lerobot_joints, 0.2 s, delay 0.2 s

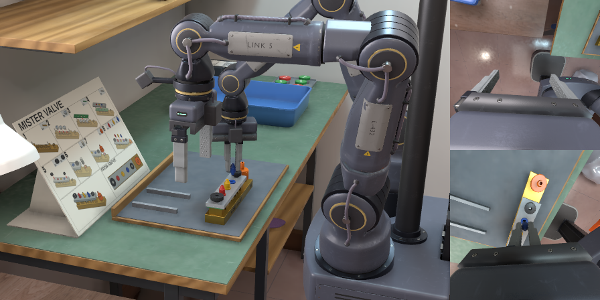R joints -45 34 -44 111 4 46 67, 417 -163 913, 0 -1 -100, -90 -43 1, 13. L joints -4 -7 -12 95 -21 90 -8, 327 362 1134, 0 0 -100, 0 -100 0, 110. Torso joints 494. Base. Camera -96 1501 1630, 29 -89 -36, -95 -31 2
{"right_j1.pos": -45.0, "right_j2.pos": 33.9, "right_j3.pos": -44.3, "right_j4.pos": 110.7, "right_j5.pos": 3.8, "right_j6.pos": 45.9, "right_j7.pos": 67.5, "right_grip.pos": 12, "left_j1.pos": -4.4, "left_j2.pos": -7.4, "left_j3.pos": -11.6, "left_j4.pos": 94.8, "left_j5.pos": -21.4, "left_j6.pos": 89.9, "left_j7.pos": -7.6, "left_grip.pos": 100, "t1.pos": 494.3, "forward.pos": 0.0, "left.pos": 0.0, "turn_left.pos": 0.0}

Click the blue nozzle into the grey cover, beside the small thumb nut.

{"right_j1.pos": -45.0, "right_j2.pos": 34.1, "right_j3.pos": -44.0, "right_j4.pos": 111.0, "right_j5.pos": 4.1, "right_j6.pos": 45.3, "right_j7.pos": 67.6, "right_grip.pos": 0, "left_j1.pos": -4.4, "left_j2.pos": -7.5, "left_j3.pos": -11.6, "left_j4.pos": 94.8, "left_j5.pos": -21.4, "left_j6.pos": 89.9, "left_j7.pos": -7.6, "left_grip.pos": 100, "t1.pos": 494.3, "forward.pos": -0.1, "left.pos": -0.1, "turn_left.pos": 0.0}
